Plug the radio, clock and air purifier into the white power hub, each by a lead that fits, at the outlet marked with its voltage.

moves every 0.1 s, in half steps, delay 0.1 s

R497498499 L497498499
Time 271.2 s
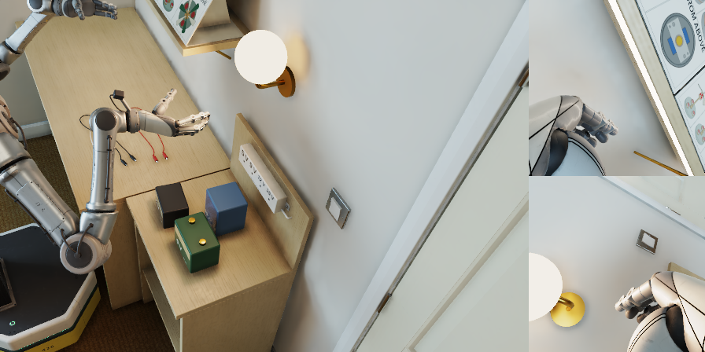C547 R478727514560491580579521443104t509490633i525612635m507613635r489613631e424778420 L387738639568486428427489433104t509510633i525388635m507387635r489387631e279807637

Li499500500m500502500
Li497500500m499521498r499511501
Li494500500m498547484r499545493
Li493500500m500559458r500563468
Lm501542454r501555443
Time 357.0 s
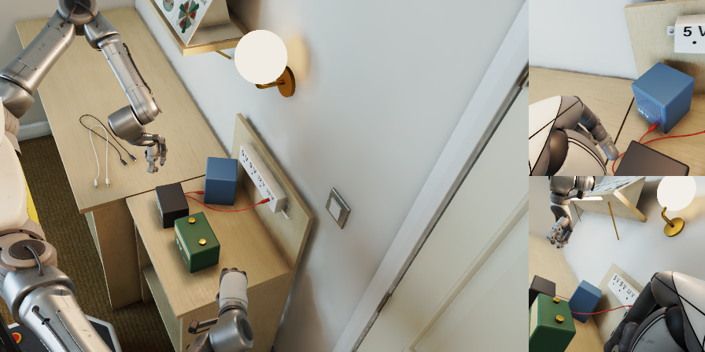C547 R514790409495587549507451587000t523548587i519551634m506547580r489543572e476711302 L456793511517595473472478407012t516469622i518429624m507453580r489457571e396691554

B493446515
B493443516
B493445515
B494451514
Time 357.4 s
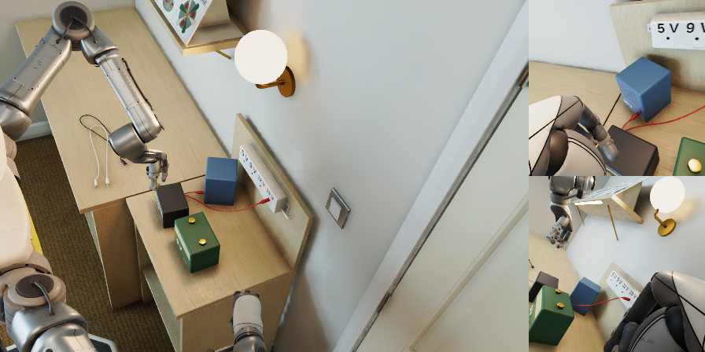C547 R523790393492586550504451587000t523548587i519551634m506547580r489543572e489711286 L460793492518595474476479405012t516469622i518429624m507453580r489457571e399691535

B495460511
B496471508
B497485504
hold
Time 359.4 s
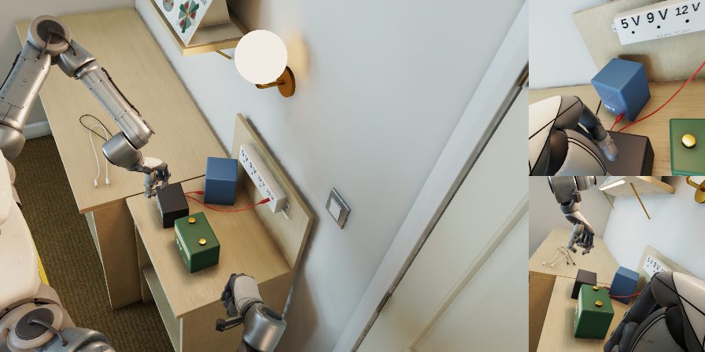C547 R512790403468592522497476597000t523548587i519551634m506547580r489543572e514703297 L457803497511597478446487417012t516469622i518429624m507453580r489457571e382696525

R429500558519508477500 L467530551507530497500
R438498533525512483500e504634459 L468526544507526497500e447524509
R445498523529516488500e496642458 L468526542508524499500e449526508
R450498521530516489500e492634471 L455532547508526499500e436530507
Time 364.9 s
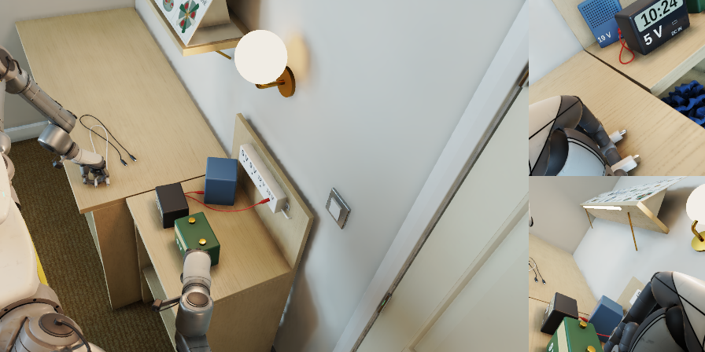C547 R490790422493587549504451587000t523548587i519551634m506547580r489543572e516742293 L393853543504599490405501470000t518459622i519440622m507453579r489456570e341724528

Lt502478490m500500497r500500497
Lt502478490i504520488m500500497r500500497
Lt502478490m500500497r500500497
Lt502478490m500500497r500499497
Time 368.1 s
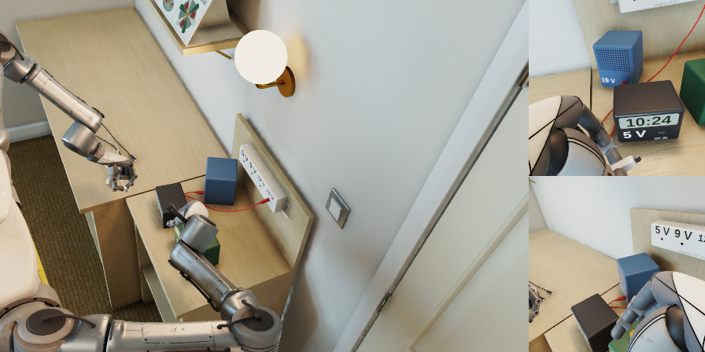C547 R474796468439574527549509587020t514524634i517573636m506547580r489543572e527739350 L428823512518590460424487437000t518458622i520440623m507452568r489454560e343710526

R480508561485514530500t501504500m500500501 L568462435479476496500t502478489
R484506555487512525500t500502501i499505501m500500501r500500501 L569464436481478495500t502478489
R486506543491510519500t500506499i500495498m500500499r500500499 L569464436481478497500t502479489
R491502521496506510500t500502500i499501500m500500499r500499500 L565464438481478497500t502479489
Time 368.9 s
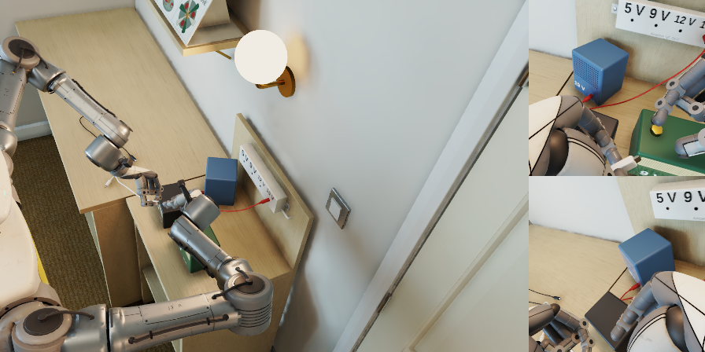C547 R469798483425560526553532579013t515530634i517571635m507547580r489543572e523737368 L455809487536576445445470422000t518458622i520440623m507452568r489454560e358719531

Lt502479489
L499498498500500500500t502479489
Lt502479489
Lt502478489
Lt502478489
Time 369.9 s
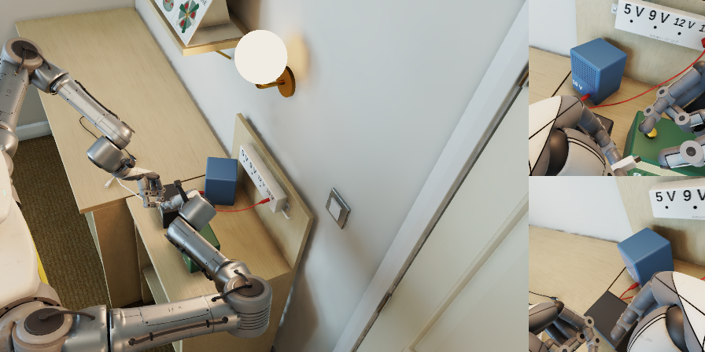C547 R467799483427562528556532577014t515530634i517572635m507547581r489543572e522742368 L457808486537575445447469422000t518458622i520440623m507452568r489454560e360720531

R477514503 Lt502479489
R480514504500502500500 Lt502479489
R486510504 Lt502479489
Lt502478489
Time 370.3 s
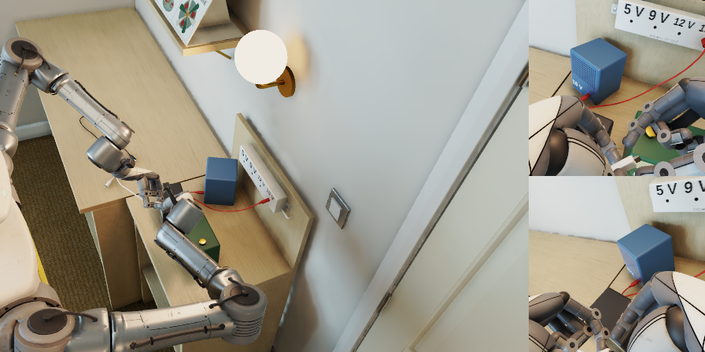C547 R462803485429563532560530574014t515530634i517572635m507547581r489543572e520751370 L457808486537575445447469422000t518458622i520440623m507452568r489454560e360720531

Lt502478489
Lt501481491i503519489
Lt500486494i502514493m500499499r500499499
Rt501503500i500498500 Lt500489495i501511494r500499500
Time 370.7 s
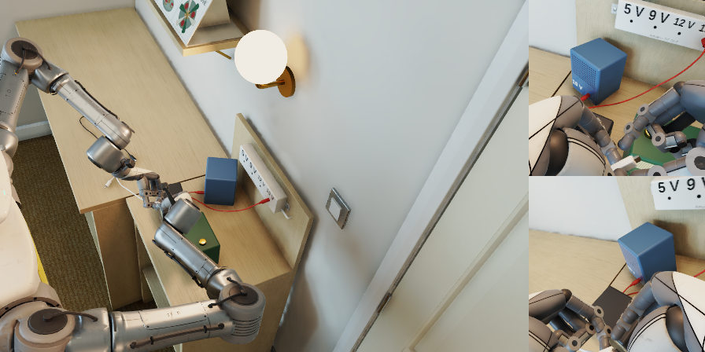C547 R461804485429563532560530574014t515530634i517572635m507547581r489543572e520752370 L457808486537575445446469422000t518458622i520440623m507452568r489454560e360720531

Rt501505500i500497500 Lt500491497i501509496
Lt500491496
Rt501505500i500497500 Lt500491496
Rt501505500i500497500 Lt500491496
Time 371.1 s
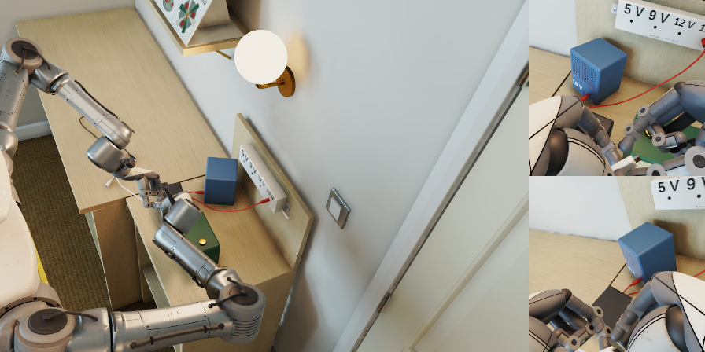C547 R461804485429563532560530574010t515532634i517569635m507547581r489543572e520752370 L457808486537575445446469422000t518459622i519440623m507451567r489453560e360720531

Rt501505500i500497500 Lt500491496
Rt501506500i500496501 Lt500490496i502510495
Rt501506499i500496500 Lt500487495i502512493m500500501
Rt501507499i500495500 Lt501485494i503515492
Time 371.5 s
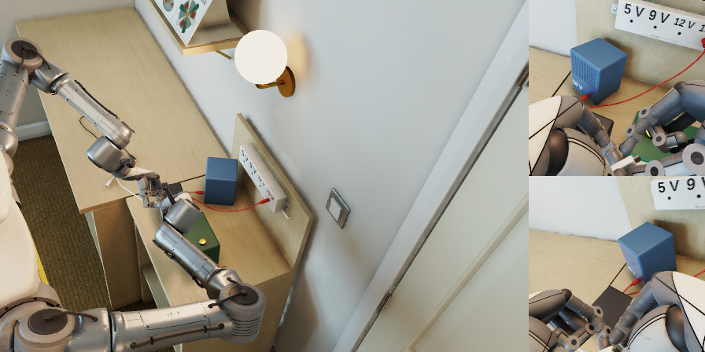C547 R461804485429563532560530574006t516534635i517566635m507547581r489543572e520751370 L457808486537575445446469422000t518459622i519440623m507451567r489453560e360720531

Rt501507500i501494500 Lt501483492i504517490
Rt501506500 Lt501480491i504519489
Rt501502500i501494500 Lt502478489i505521487
Rt501509497i501493497m500500499 Lt502478489
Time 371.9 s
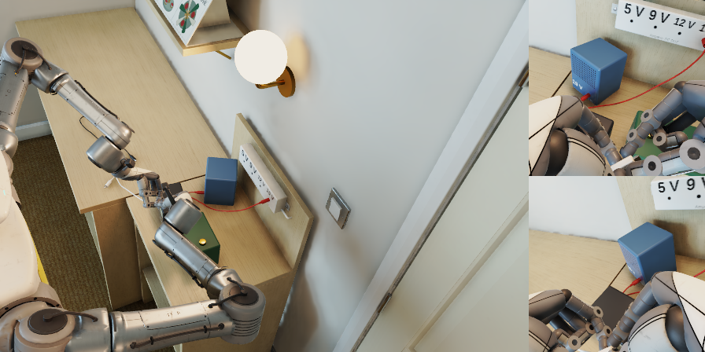C547 R461804485429563532560530574000t516538636i517560636m507547581r489543572e520751370 L457808486537575445447469422000t518458622i519440623m507451568r489453560e360720531

Rt503523491i504480491m500500497r500501497 Lt501478489
Rt505535484i506470484m500500496r500500497 Lt501478489
Rt505537482i504467481r500500497 Lt501478489
Rt504535482i499470482m500500497r500500497 Lt501479490
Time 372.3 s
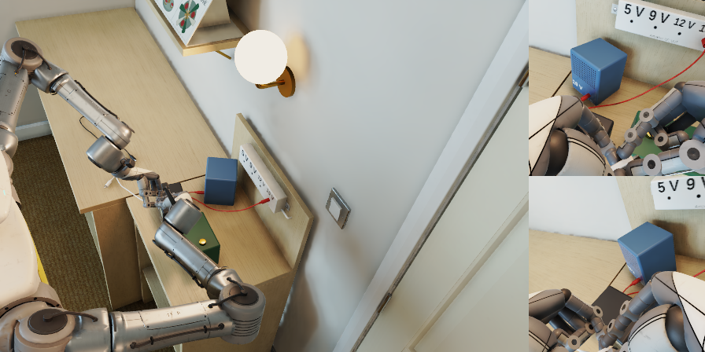C547 R461804485429563532560530574000t517541635i525556635m507547578r489544569e520751370 L457808486537575445447469422000t518458622i519440623m507451568r489453560e360720531

Rt504533483i503479486m500500497r500500497 Lt501479489
Rt504534483i504479487m500500497r500500497 Lt501479489
Rt504535483m500500497r500501497 Lt501479489
Rt504535482m500500497r500501497 Lt501479489i505521486
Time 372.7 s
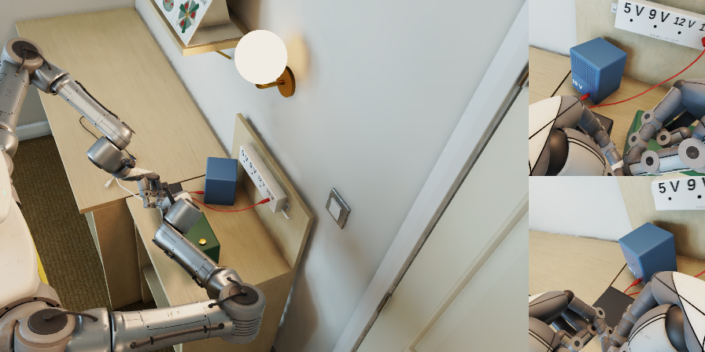C547 R461803485429563532560530574000t517541634i520547631m507547574r489543566e520751370 L457808486537575445447469422000t518458622i519440623m507451568r489453560e360720531

Rt504536482m500500497r500501497 Lt501479489
Rt504536482m500500497r500501497 Lt501481491i504519488
Rt505537482m500500497 Lt500491496i502509495
Rt505537482m500501498r500501498 Lt500501500i500501500
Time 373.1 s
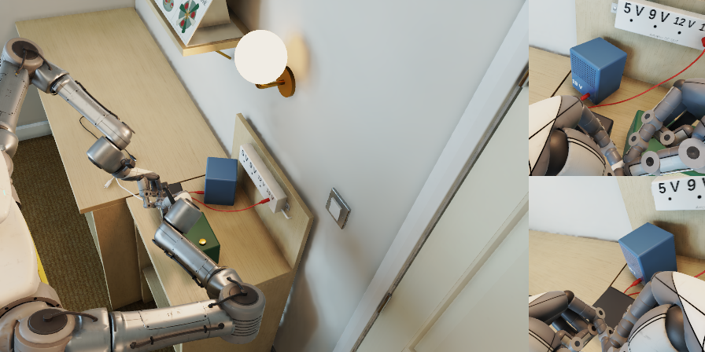C547 R461803485429563532560530574000t517540635i520547631m507547570r489545562e520751370 L457808486537575445447469422000t518458622i519439623m507451568r489453560e360720531

Rt505537482m500501498r500502499 Li500499500
Rt505537482 Lt500501500
Rt505537482 Li500499499
Rt505537482 Lt500502499i500499499
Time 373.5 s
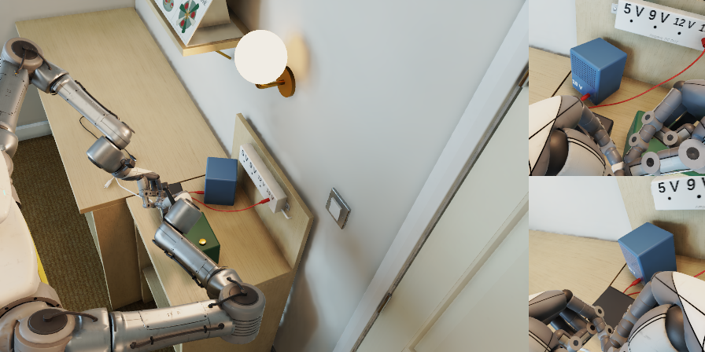C547 R461803485429563532560530574000t517540635i520548632m507548568r489547560e520751370 L457808486537575445447469422000t518460622i519438624m507451568r489453560e360720531

Rt505537482 Lt499506499i499495499m500501502r500501502
Rt505537482 Lt498512500i498490500m500501506r500503506
Rt505537482 Lt498514500m500500506r500503507
Rt505537482 Lt498512500i499495501m500500507r500502507
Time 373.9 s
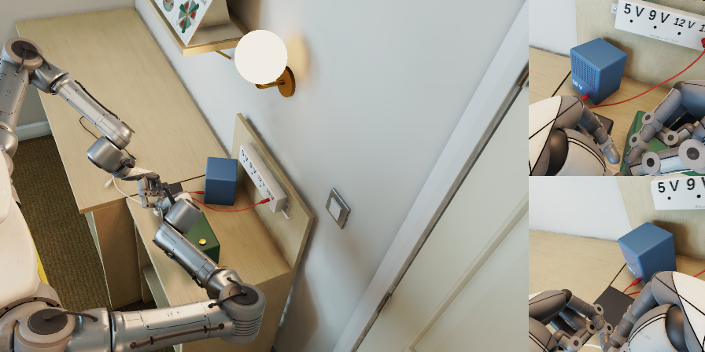C547 R461804485429563532560530574000t517540635i520548632m507548568r489547560e520751370 L457808486537575445446469422007t517465622i518432623m507452570r489454562e360720531

Rt505537482 Lt500503500m500501506r500501505
Rt505537482 Lt500498500m500501505r500500504
Rt505537482 Lt501496501m500501503
Rt507535483i504480487 Lr500500501
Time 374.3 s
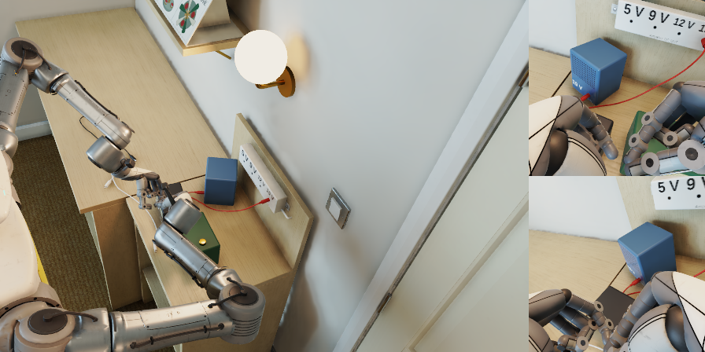C547 R461804485429563532560530574000t517540635i520548632m507548568r489547560e520752370 L457808486537575445446469422018t516474622i517427624m507453578r489456570e360720531

Rt506527488i503487492m500501498r500501498
R498498496502500499500t504518493i502495497m500501497
R498498496510494494500t502509496i500504501r499501498
R498498496523484488500t501503498i499508503m500500499r500500499
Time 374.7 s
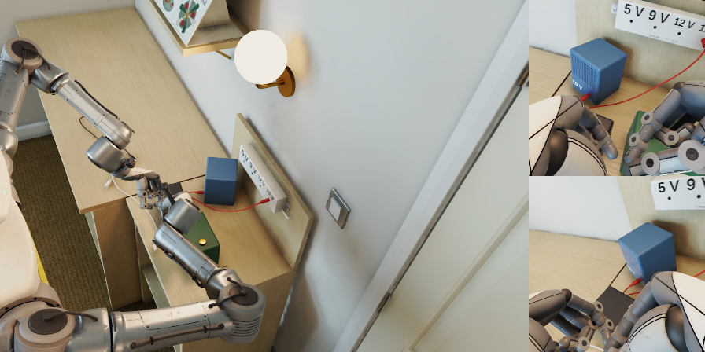C547 R461804485429563532560530574000t517540635i520549632m507549566r489548559e520752370 L457808486537575445447469422015t516471623i517427624m507453580r489456571e360720531

R498498496535474481500i498507503m500499504r500499502
R498498496548468475500t499495501i498510503m500498509r500497507
R498498496556464472500t499497501i499505501m500498515r500496513
R498500494557460471500t499498501i499500500
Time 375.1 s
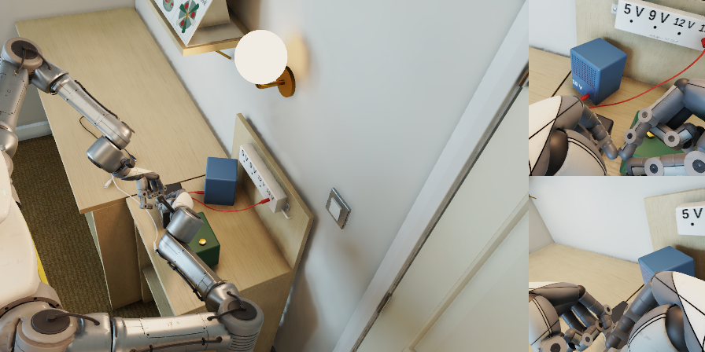C547 R461803485432564536548502588000t517542633i519558635m507548569r489546561e519762364 L457808486537575445447469422015t516471623i517427624m507453580r489456571e360720531

R498500494557460471500t500502500i500497500
R498500494558460473500 L501498497501498497500
R498502494558460473500t500503500i500497500 L502498495502498495500
R500500494556462472500i500497500 L502498495502498495500
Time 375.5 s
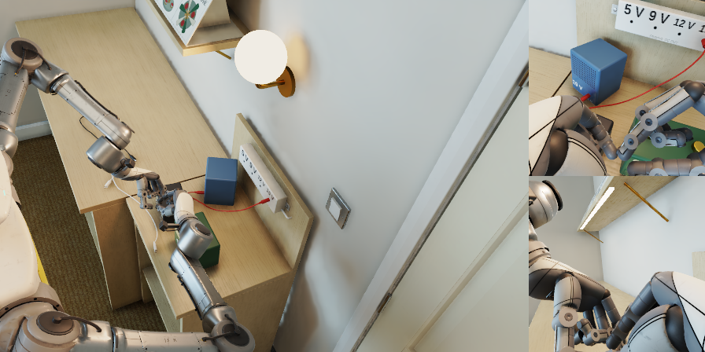C547 R461803485435563542517457589000t517540634i518559636m507547580r489543571e515775358 L457808486538575445447469421015t516471623i517427624m507453580r489456571e360720531

R500500496550466475500t501502501 L500496496502498495500
R498500496545468479500t500503501e475530523 L500498496500498496500
R498500496538474482500t501504500 L500498496500498496500
R498500496529480486500t501510496i501489496m500500499r500500499 L502496495502498495500
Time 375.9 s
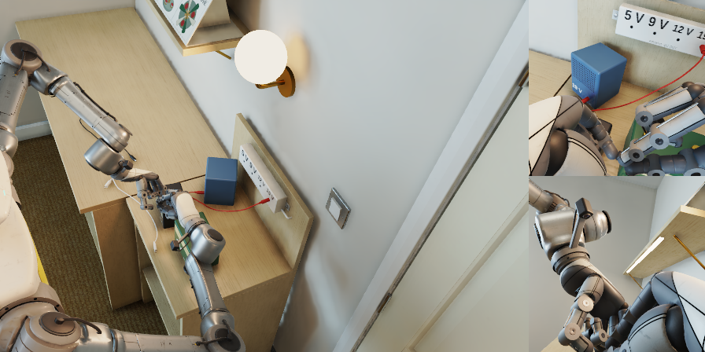C547 R461803485435558549484427567000t517542635i518557636m507547581r489543571e510783360 L457808486541574447447472420015t516471623i517427624m507453580r489456571e359721531

R498498496517486493500t503521491i504477490m500500497r500500497
R499498498506494498500t502522491i504476490m500500496
R499498498t502512496i502487495r500500497
Rt501502499i501497499m500500497r500500497
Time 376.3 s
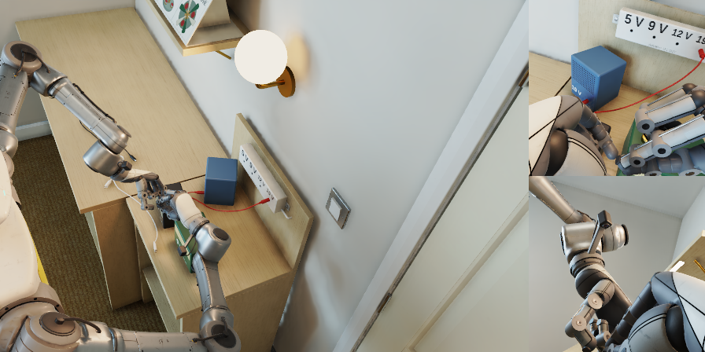C547 R461804485434556550473420554000t518544634i518555635m507547578r489543569e508784363 L458808485543573448447474419015t516471623i517427624m507453580r489456571e359722531

Rt500500499i500502501m500500497r500500497
Ri500503501r500501498
Rt501504499i500501500m500500501r500501501
Rt501506499i501497499m500500501 Lt500499500i500501500
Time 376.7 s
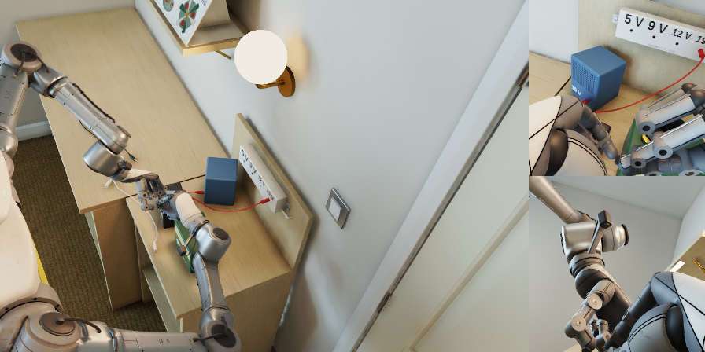C547 R461804485434556550473420554000t517541634i518555636m507547574r489543566e508784363 L458808485543573448447474419015t516471623i517427624m507453580r489456571e359722531

Rr500500501 L500500500501500497500t501495500i501505500
Rt501504499i500501500 L502502504
Rt501503499i500502500m500500501r500500501 Lt501494500i501506500
Rt501502499m500500502r500500502 L500498500t501494500i500506500
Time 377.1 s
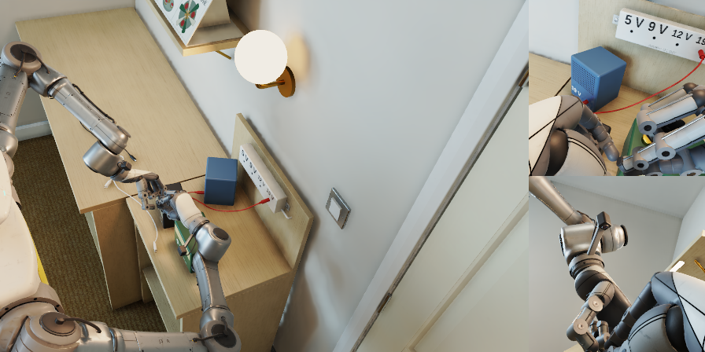C547 R461804485434556550473420554000t517542635i519554635m507547575r489544567e508784363 L458808486544573448447474419010t517467623i518431624m507453580r489456571e358723531

Rm500500503 Lt501494500i500505500
Rt501503499i500501500 Lt501494500i501506500
Rt501504499 Lt500499500i501506500
Ri500501500m500500499 L499498498500502500500i501506500
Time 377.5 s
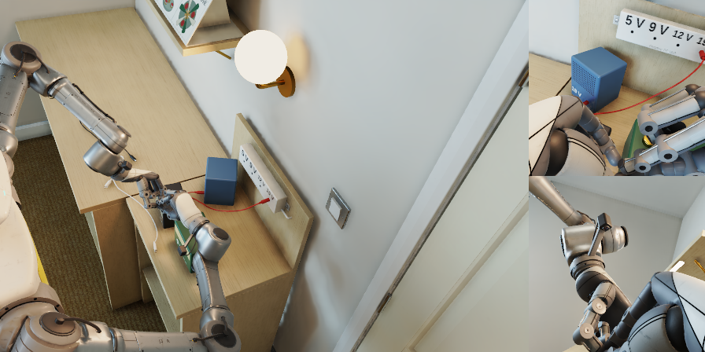C547 R461804485434556550473420554000t517541635i519554635m507547578r489544569e508784363 L458808486544573448447474419000t518462623i519437624m507453580r489456571e358723531

Li500506499
Lt501493498i501504498
Lt502484494i502510493m500500498r500500498
Lt503477490i504516489m500500496r500500497
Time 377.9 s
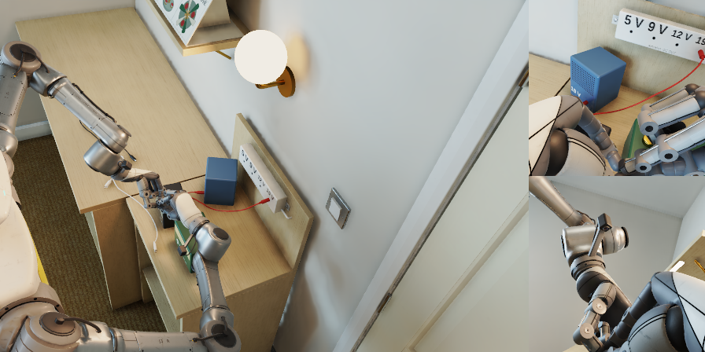C547 R461804485434556550473420554000t517541635i519554635m507547577r489544569e508784363 L458808486544573447446474420000t518461623i520444624m507453580r489456571e358723531

Lt503476488i504518487r500500497
Lt502482492i503514492m500500497r500500497
Lt502489495i502508495m500500497r500500497
Rt501503499 Lt501495498i501502499m500500497r500500497
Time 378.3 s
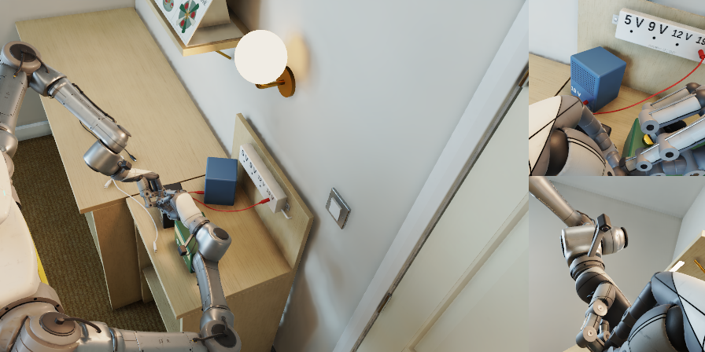C547 R461803485434556550473420554000t517541634i519554635m507547577r489544569e508784363 L458808486544573447446474420000t519456621i520446621m507453575r489456567e358723531

Lt500501500i499497501m500500497r500499497
Li498497501m500500497r500499497
L500498496t500501500m500499497
Rr500500499 Lt500497499i500502499m500499500r500499500
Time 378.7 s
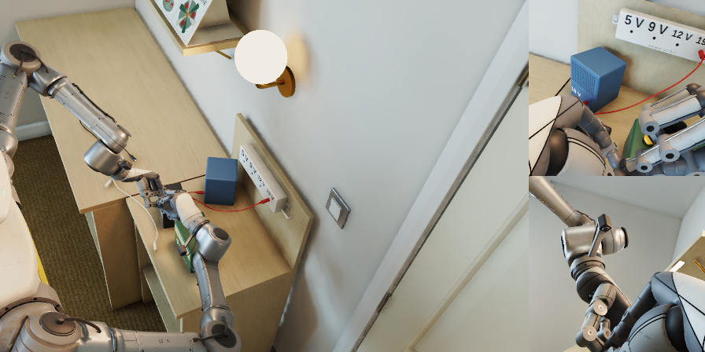C547 R461804485434556550473420554000t517541634i519554635m507547577r489544569e508784363 L458808486544573447446474420000t518458622i520443623m507453571r489455563e358723531

Lt502488495i502511494r500500501
Rm500500499 Lt499504501i499496502m500501504r500500503
Lt500501501i499498502m500501509r500502508
Lt500502500i498497500
Lt501495498i501505497m500500503r500500503
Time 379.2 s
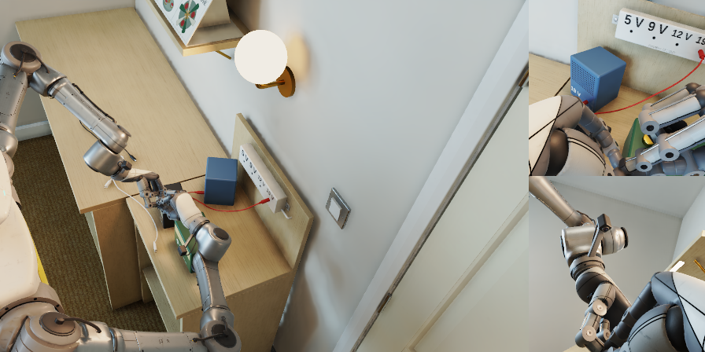C547 R461804484434556550473420554000t517541634i519554635m507547576r489544568e508784363 L458808486544573447446474420000t518458622i520442623m507453575r489456566e358723531

Lt503487494i503513492m500500497r500499497
Lt504479490i504520487r500500497
Lt504483491i504515490m500500497r500500497
Lt502489495i502508495m500500497r500500497
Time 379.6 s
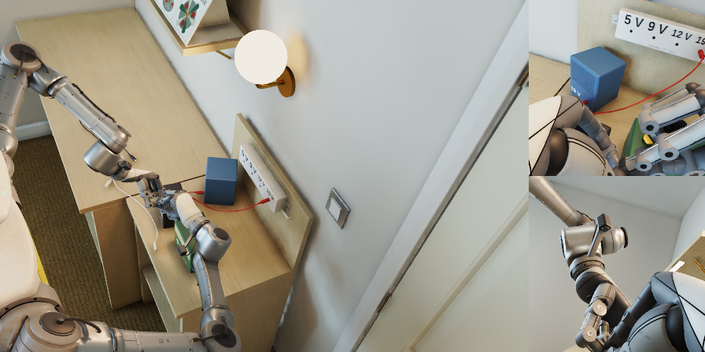C547 R461804485434556550473420554000t517541634i519554635m507547576r489544568e508784363 L458808486544573447446474420000t519456621i520446621m507453576r489456568e358723531

Lt501495498i501503498m500500497
Rt501503498 Lt500502500i500497501m500500497r500499497
Ri500502500 Lt500504501i499495502m500500497r500499497
Ri500501500r500500499 Lm500500497
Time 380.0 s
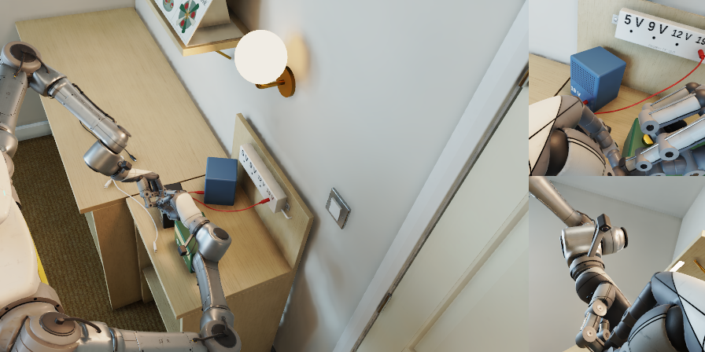C547 R461803485434556550473420554000t517541634i519554635m507547576r489544568e508784363 L458808486544573447446474420000t519457621i521444621m507453573r489456565e358723531

R500498496t501504499m500500499 Lt500501501i500498501m500499498r500499499
R512486488t500500499i500505501m499500500r501500500 Lt499502500i499498500m500499501r500500502
R527470478t499492500i499515502m500500502r500499502 Lt499506501i498493501m499500506r500501506
R542456465t498486500i498520502m500500504r500499504 Lt498509501i498490501m499501508r500501506
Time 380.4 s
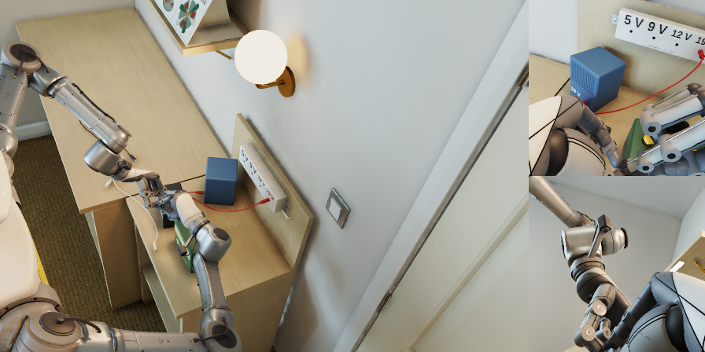C547 R462803484434556550473420554000t517540634i519554635m507547576r489544567e509784362 L458808486544573447446474420000t518459622i520440623m507452570r489455563e358723531

R549448458i497519501m500500504 L498500496t499508501i499491501m500502506r500501506
R551446457i498512498 L485510491i499495500m500501504r500501504e502506499
R550448459t500498500i499504498 L471522484502500499500m500499502e496514500
R541456468 L470532480509508501500m500499502e501518502
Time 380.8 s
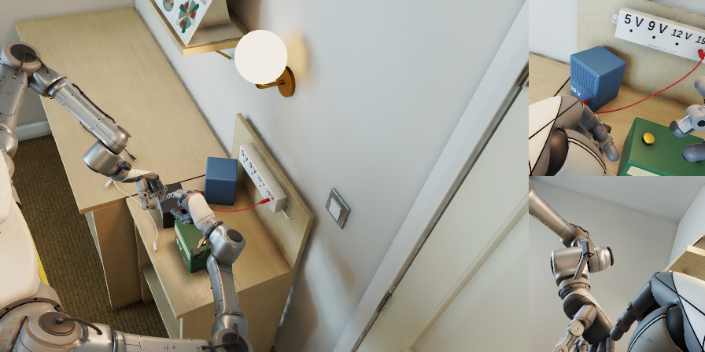C547 R472793476434556550473420554016t515527634i517573637m507547580r489543571e515776354 L457809486544573447446474420010t517468622i518430624m507454579r489456570e358723531

R530466474t500501500i499500500 L476536480515516505500m500499501
R517482484 L487534479519522505500
Rt500501500 L493530483522526506500t500499500
Rt500501501 L496528484524526505500
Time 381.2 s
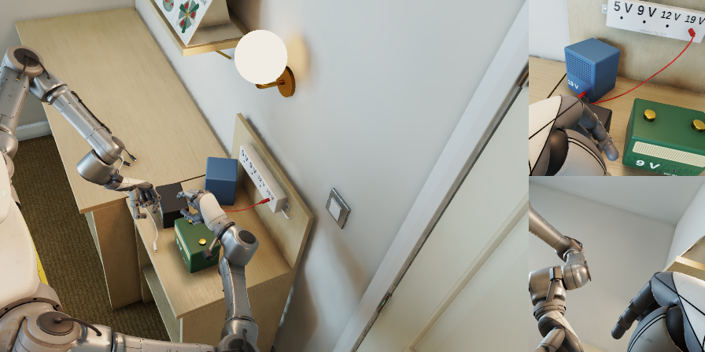C547 R479786471434556550473420554017t515528634i516574636m507547580r489543571e519770349 L452817482537578450438481424012t516469623i518429624m507453580r489457571e359727532

L496528484524526505500
L495528483522526506500
Rt500501500 L496528484522526506500
L497528484524526505500
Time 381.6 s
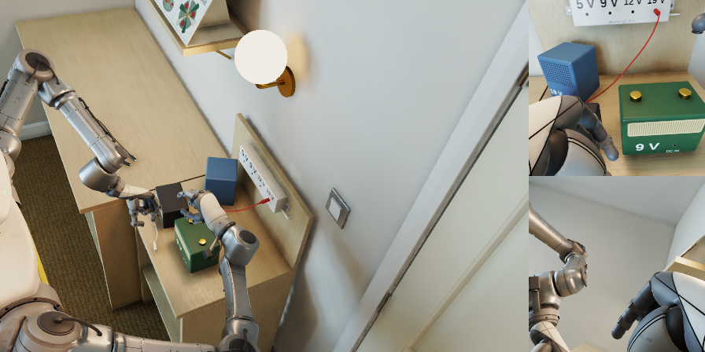C547 R479786471434556550473420554016t515528634i516574636m507547580r489543571e519770349 L451824480524588458424490435011t517468623i518429624m507453580r489457571e365729532

L497528484524526505500
L495528483522526506500
L495528483522526506500e545508498
L495528483524526505500e549506499
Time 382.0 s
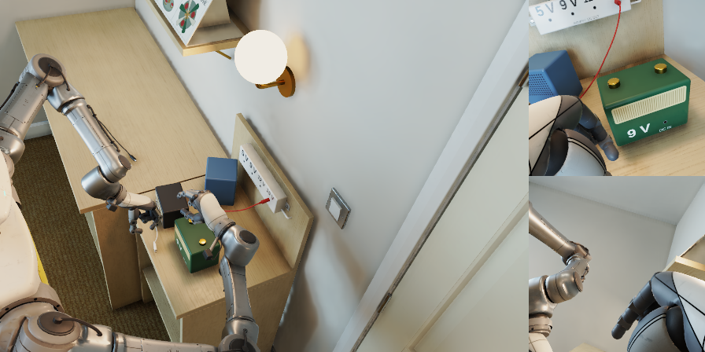C547 R479786471434556550473420554015t515529634i516574636m507547580r489543571e519770349 L450831477513594470413497450011t517468623i518429624m507453580r489457571e373732532

L495528483524526505500e546512496
L495526483522524506500e543514495
L496524484519522505500e543512493
L496514491512514503500e526506495
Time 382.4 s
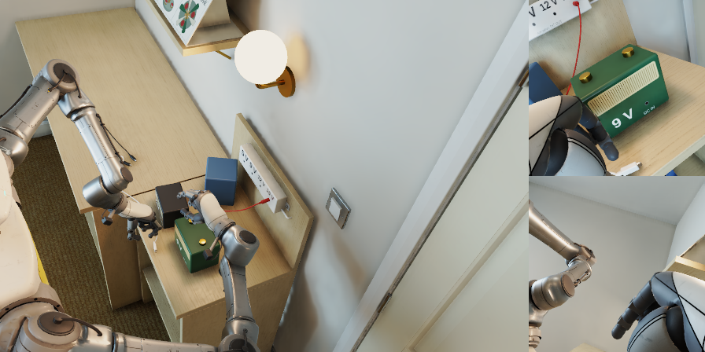C547 R479786471434556550473420554015t515529634i516574636m507547580r489543571e519771349 L448837474505599485405500468011t517468623i518429624m507453580r489457571e382734531

L498504496
hold
hold
hold
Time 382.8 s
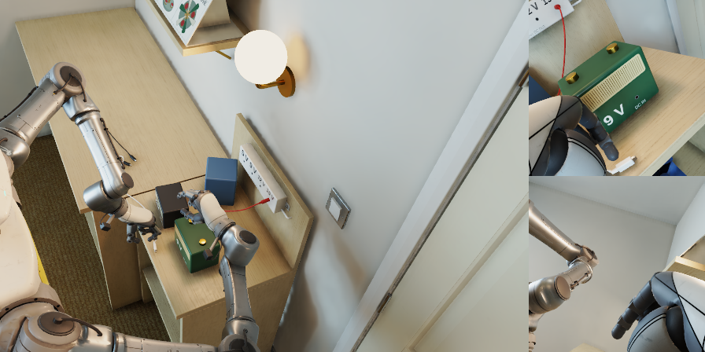C547 R479786471434556550473420554015t515529634i516574636m507547580r489543571e519770349 L448839474503599490404500474011t517468623i518429624m507453580r489457571e385735531

Le483518501
L500498496e463534505
Le452542505
L497498499e451544501
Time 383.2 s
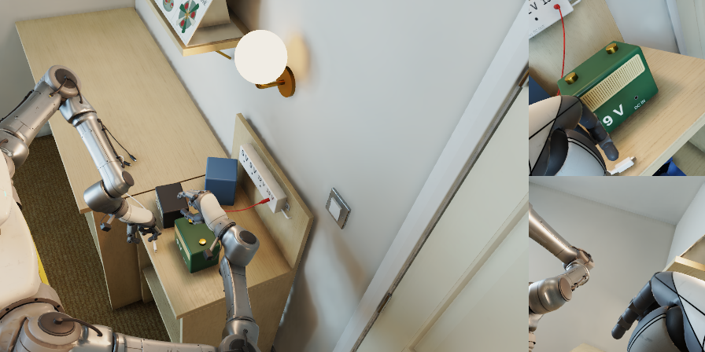C547 R479786471434556550473420554015t515529634i516574636m507547580r489543571e519771349 L448839473503599490404500474011t517468623i518429624m507453580r489457571e381739531

Le454544498
Le457542496
Le470532495
hold
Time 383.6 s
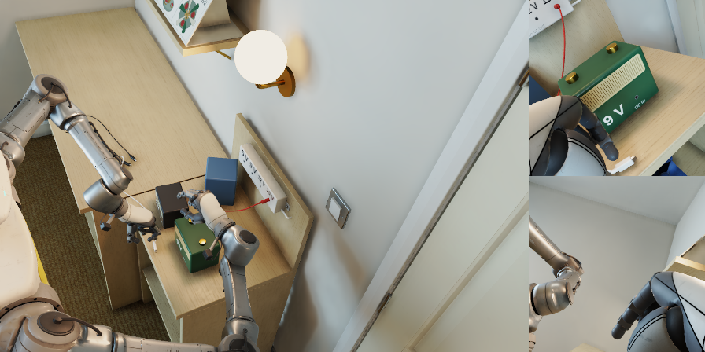C547 R479786471434556550473420554015t515529634i516574636m507547580r489543571e519770349 L448839474502599490404500473011t517468623i518429624m507453580r489457571e371748531

hold
hold
L514514507
L526528515
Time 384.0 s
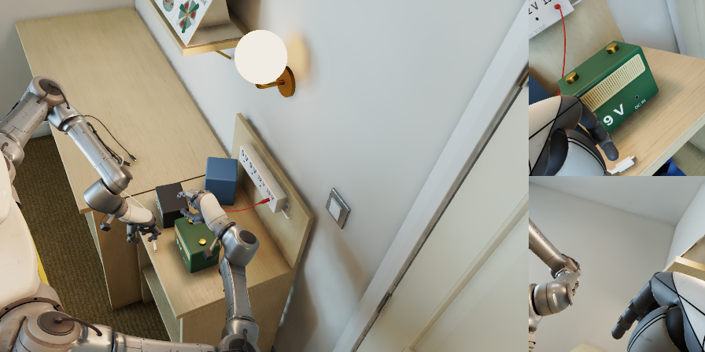C547 R479786471434556550473420554015t515529634i516574636m507547580r489543571e519770349 L448840474503599490404500473011t517468623i518429624m507453580r489457571e369750531

L530536520500498500500
L530536520
L521532513
L511528506
